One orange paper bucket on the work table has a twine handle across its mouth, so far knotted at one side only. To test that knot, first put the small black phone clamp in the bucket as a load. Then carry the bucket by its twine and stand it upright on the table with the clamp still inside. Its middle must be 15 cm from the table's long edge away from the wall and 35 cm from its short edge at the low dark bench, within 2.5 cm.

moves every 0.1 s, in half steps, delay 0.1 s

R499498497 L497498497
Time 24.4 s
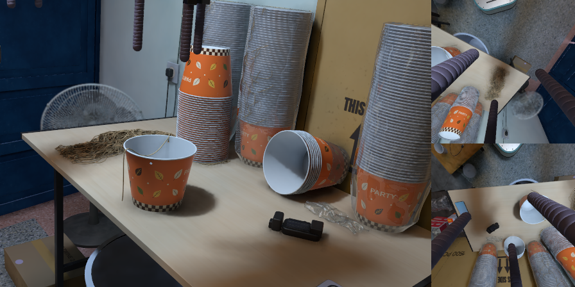C518 R485528456500600500401500513116e400437414 L384518521500600500401500513116e319444447

R504504501500502500500
R515514505500508500500
R534530512500512500500 L498498499
R552546520500514500500
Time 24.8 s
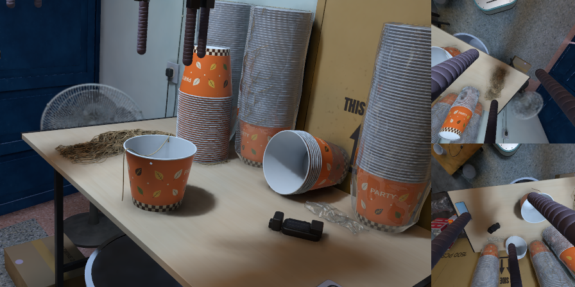C518 R488530457500600500401500517116e402437416 L384518521500600500401500513116e319443447

R567558527501516498500
R578568531501518498500e584522569
R582572532501520498500e590532571
R582572532501520498500e591538567
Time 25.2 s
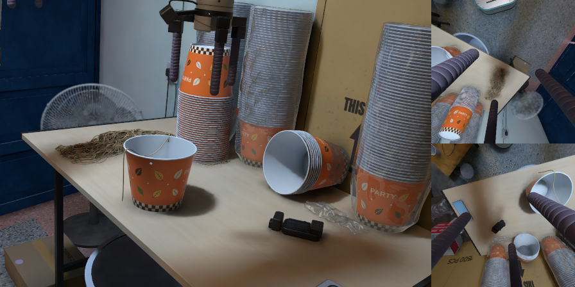C518 R504544463499600499404499529116e418439428 L384518521500600500401500513116e319443447

R583572530503522499500e589546562
R585572531503522499500e590552558
R584572533501522496500
R583572535501522496500
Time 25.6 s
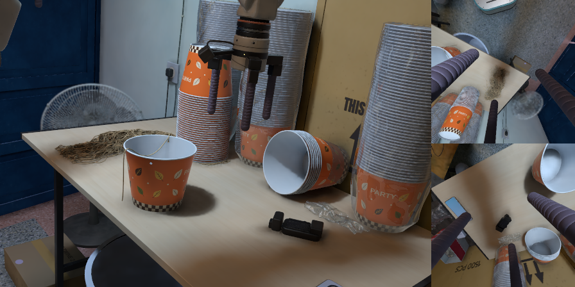C518 R522561470499600499410499544116e438449441 L384518521500600500401500513116e319443447

R584572533501520498500
R584572533501520498500
R579574534503518497500
R576578532503518497500e573590529
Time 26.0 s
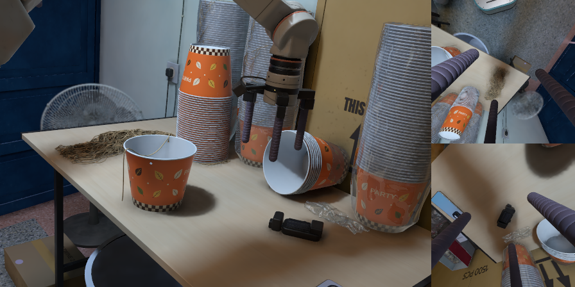C518 R541578478499600499419500558116e457464450 L384518521500600500401500513116e319443447

R569586528503516499500e569600528
R561594525501514498500
R548592521501510496500
R531588515503506497500
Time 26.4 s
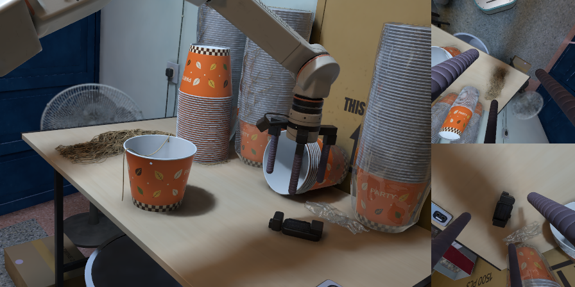C518 R556598484499600499426500567116e472484455 L384518521500600500401500513116e319443447

R516572508
R505550504
R499524502
R496506501
